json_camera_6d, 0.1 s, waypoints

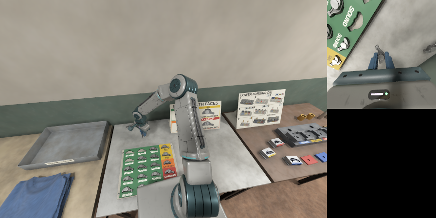R -152 188 866, -1 74 67, -80 -40 44, 19. Base. Camera 787, 0 -73 -68
{"arm": {"position": [-0.152, 0.188, 0.866], "rotation": [-0.596, 0.535, -0.599, -0.803, -0.402, 0.440], "gripper": 0.019}, "base": [0.000, 0.000, 0.000]}

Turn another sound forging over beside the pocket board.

{"arm": {"position": [-0.185, 0.203, 0.872], "rotation": [-0.755, 0.442, -0.484, -0.655, -0.517, 0.550], "gripper": 0.000}, "base": [0.000, 0.000, 0.000]}
